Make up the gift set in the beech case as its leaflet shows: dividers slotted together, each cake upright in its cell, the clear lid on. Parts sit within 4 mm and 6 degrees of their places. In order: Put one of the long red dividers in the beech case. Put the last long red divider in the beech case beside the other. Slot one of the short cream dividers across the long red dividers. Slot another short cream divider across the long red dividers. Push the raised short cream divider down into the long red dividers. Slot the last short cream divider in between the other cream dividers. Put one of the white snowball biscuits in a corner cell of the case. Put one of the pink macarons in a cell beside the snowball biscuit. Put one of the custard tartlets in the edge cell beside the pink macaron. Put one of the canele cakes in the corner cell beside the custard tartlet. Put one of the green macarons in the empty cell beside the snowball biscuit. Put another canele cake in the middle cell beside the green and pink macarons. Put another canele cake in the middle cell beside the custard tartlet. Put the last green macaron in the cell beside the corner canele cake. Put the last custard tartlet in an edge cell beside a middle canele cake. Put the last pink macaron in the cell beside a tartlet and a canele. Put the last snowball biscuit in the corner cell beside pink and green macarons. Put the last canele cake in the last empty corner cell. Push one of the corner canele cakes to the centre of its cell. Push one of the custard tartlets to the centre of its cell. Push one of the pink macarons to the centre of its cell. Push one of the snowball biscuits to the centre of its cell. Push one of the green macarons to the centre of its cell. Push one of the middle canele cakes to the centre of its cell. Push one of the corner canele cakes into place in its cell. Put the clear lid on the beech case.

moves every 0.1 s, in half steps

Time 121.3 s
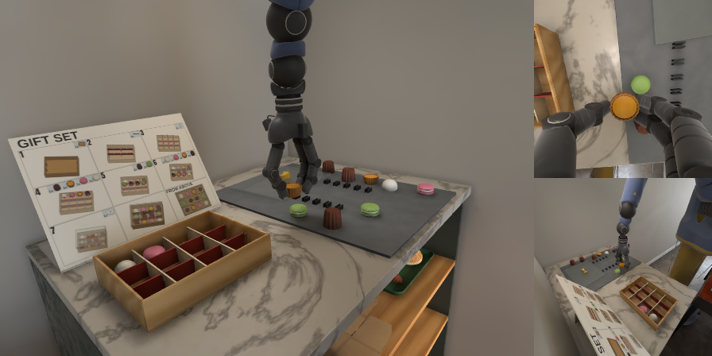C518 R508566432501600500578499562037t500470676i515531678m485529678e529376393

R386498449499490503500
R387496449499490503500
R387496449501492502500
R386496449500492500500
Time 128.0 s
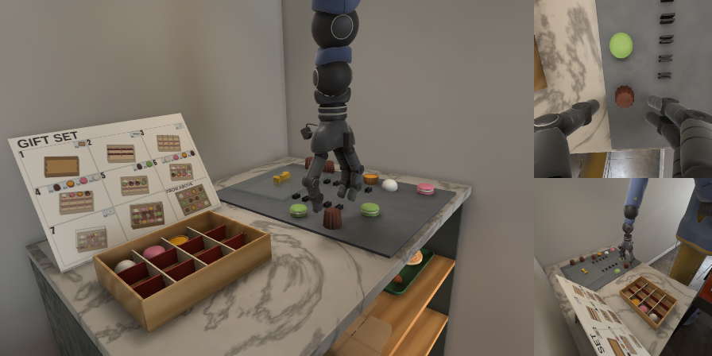C518 R533572427500600500577500563072t500452677i515547678m485547678e536377395

R502534499t500512500i500488500m500488500
R504538498t500501500i500499500m500499500
R502538499t500504500i500497500m500497500
R501534497i500497500m500496500
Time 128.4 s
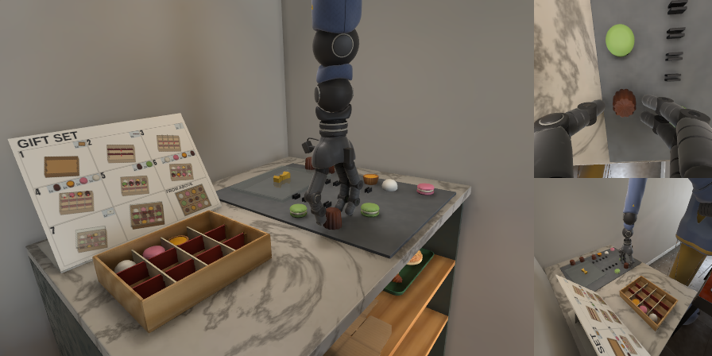C518 R534580427500600500577500563058t500460677i515540678m485540678e535384401

R501520497t500505500i500495500
Ri500495500m500495500
Rt500503500i500498500m500498500
Rt500501500i500498500m500498500
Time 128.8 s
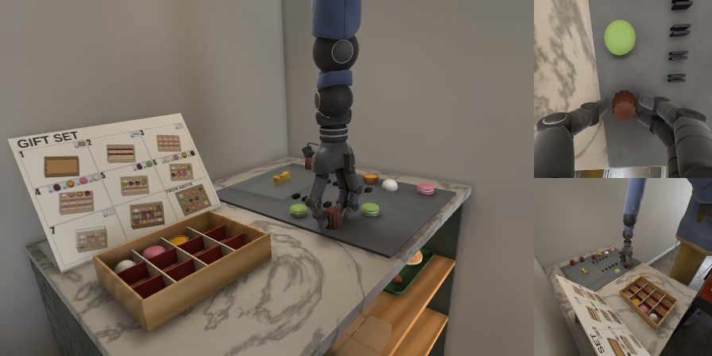C518 R534582427500600500577500563049t500464677i515535678m485535678e535387403

Rt500504499i500498499m500497499
Rt500507500i500493500m500492500
Rt500512500i500488500m500488500
Rt500511500m500489500
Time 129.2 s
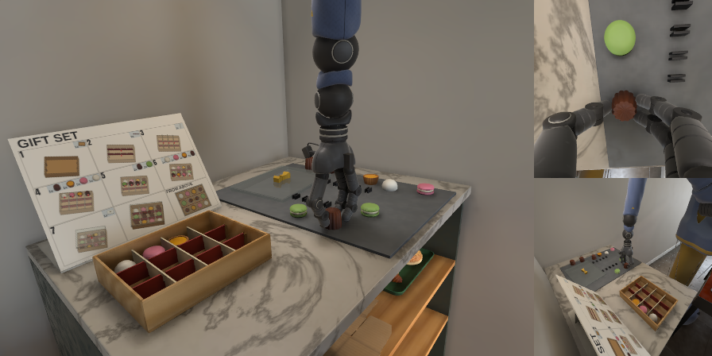C518 R534582427500600500577500563033t500472677i515528678m485527678e535387403

Rt500501500i500497500m500499500
Rt500506497i500495498m500497498
Rt500514494i500489496m500492496
Rt500519493i500486495m500488496
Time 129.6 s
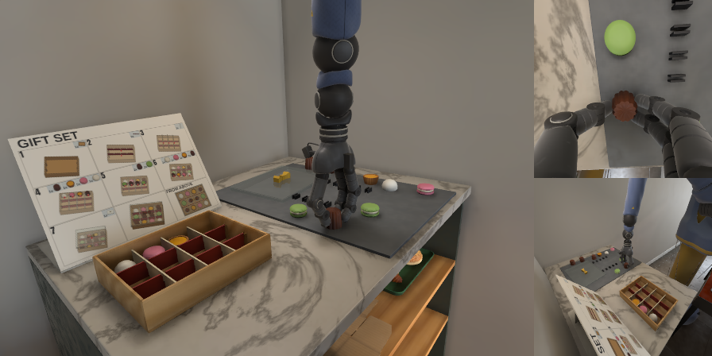C518 R534582427500600500577500563029t500474676i515528678m485524677e535387403

R501494497t500517494
R501478497t500512496i500488496m500492498
R501460497t500511497i500489497
R501450497m500493498
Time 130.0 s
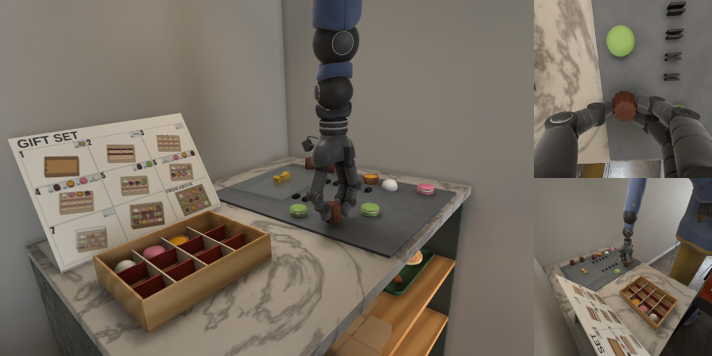C518 R534577426500600500577500563029t500474676i515528678m485524677e535383400

R502452499
R502468499
hold
R500498500500500500500
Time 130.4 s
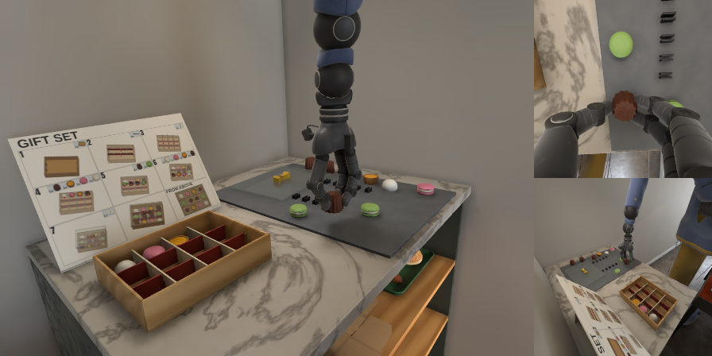C518 R534572426500600500577500563029t500474676i515528678m485524677e536378396

hold
R501496497
R496482496
R482466495
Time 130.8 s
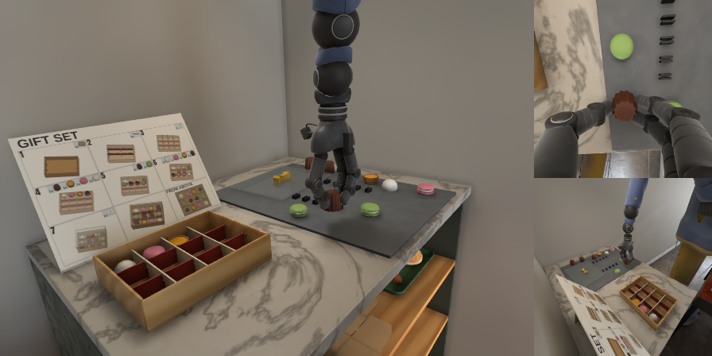C518 R532570427500600500577500563029t500474676i515528678m485524677e536377395

R447458493
R411462491500498500500
R383476489500496500500
R372488490500494500500
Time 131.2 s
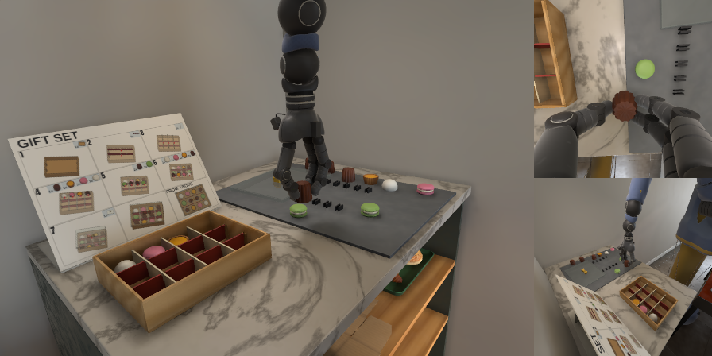C518 R513564425500600500576500565029t500474676i515528678m485524677e531372389

R368494490500492500500
R367496488500492500500t500512496
R369496487501492502500
R370498486501492502500
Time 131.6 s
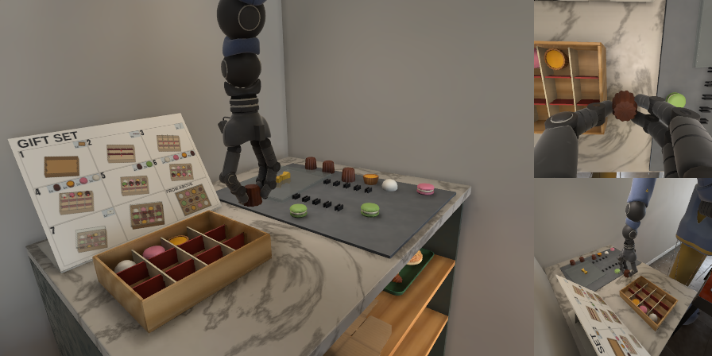C518 R484564423501600501572499569029t500474676i515528678m485524677e520375389

R375504486501494502500e442536513
R386510487499494503500e443540515
R417514490t500513496i500487496
R451512495t500512496i500488496
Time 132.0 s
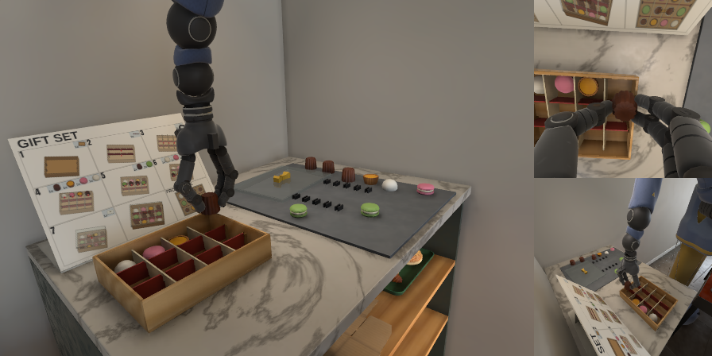C518 R463567422501600500570500572029t500474676i515528678m485524677e509381391

R479506499t500514495i500487496m500492498
Rt500512496i500488496m500493498
R503496496
hold
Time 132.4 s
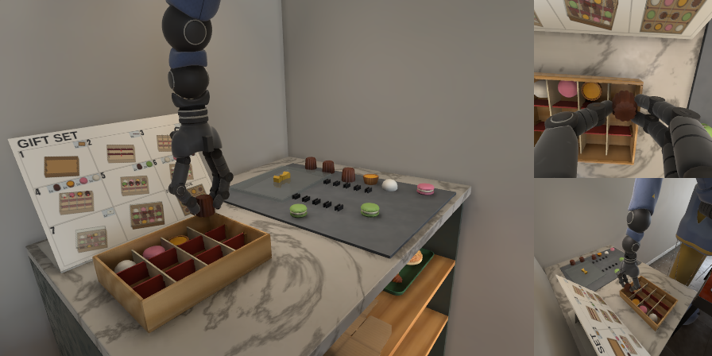C518 R461568421500600500570500572029t500474676i515528678m485524677e508382392

hold
hold
R502510499
R503522496500498500500
R503526496
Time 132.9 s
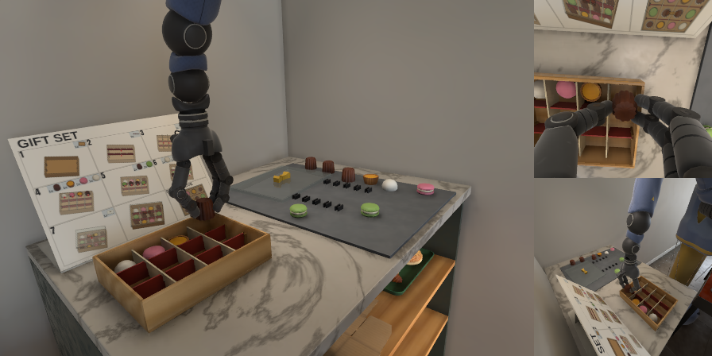C518 R461570421500600500569500572029t500474676i515528678m485524677e507385393

R502522499
R504512498
R504502498
Rt500513496
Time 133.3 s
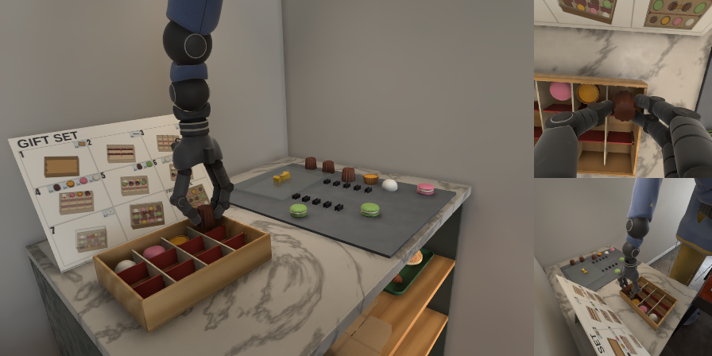C518 R461574421500600500569500572029t500474676i515527677m485523677e506387395

Rt500515495i500487496m500492498
Rt500512496i500489497m500493498
Rt500504499i500496500m500498500
R502496499t500499500i500501500m500501500
Rt500498500i500502500m500503500
R502494499t500497500i500504500m500504500
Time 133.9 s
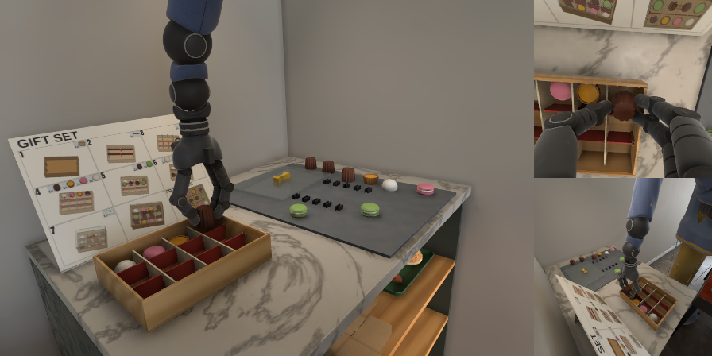C518 R461574421500600500569500572032t500471676i515528677m485524677e506387395

Rt500497500i500505500m500505500
R504492498t500487500i500515501m500514501
R504482498t500480500i500524500m500521501
R504468498t500481500i500528500m500520501
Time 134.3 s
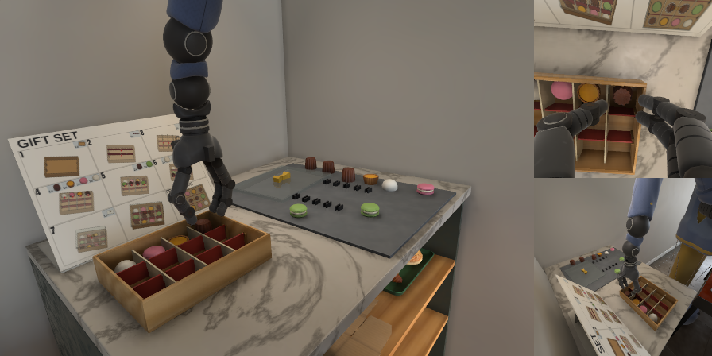C518 R461572421500600500569500572055t500460677i515539678m485536678e507386394

R513458503i500518500m500515500
R529458508i500503500m500507500
R560476522i500495500
R589496536e527498509
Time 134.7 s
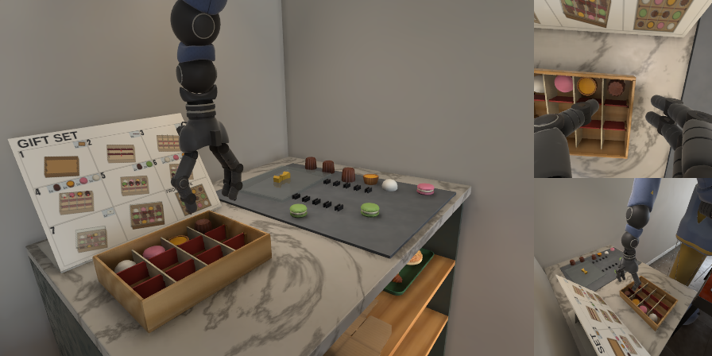C518 R467565424500600500569500572081t500448677i515554678m485550678e512380391

R608508547
R617510551
R621510550
R622508549501500497500
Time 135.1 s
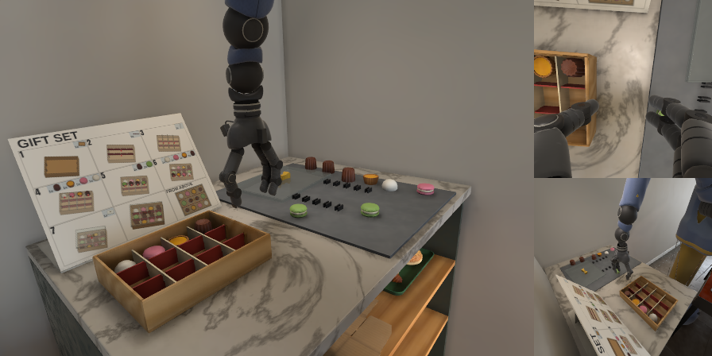C518 R491568434499600500569501572080t500448677i515551678m485550678e521380394

R616508545
R606508543
R579506533
R553504521
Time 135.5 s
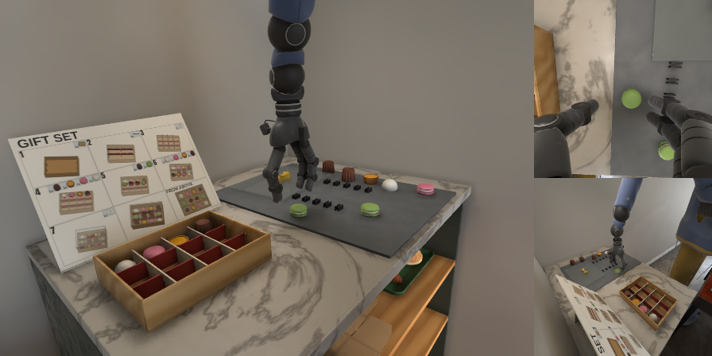C518 R512570443500600500569500572080t500448677i515551678m485550678e527381397

R524500508
hold
hold
hold
